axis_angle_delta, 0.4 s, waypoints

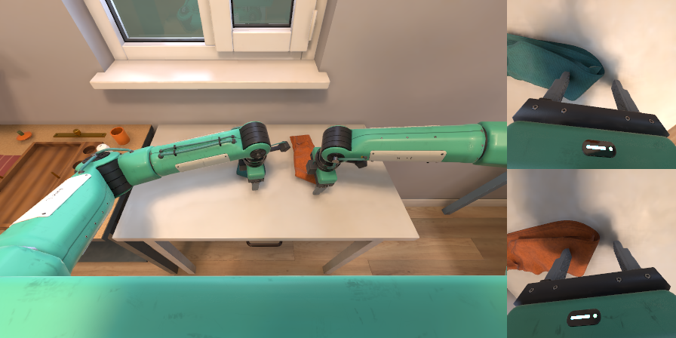R 508 -206 802, 15 0 -99, -99 -5 -15, 76. L 524 -1 805, 16 2 -99, -98 -12 -17, 76. Base. Head 0 53. Camera 129 -1 1375, 60 0 -80, 0 -100 0

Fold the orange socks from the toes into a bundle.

right position: 0.0 0.1 -0.6
left position: 0.0 0.0 -0.9
base: 0.0 0.0 0.0
